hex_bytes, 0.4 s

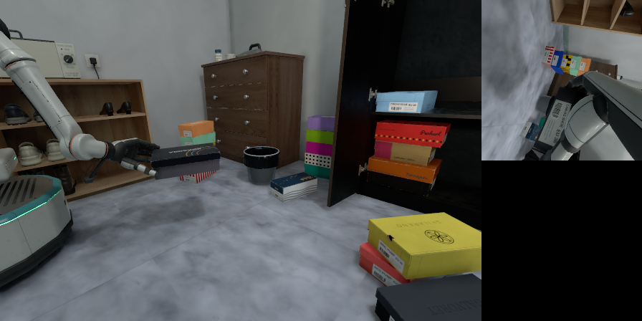R -374 295 881, 84 48 25, -29 0 96, 136, tips 22 -27 168, 30 158 171, 6 158 174, -17 163 163, -40 151 143. Base. Camera 614, -1 31 95, 100 4 0

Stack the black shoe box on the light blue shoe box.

5D45A345B6EB7E377C0008008008008008008008008008008047EF809800800800800800800
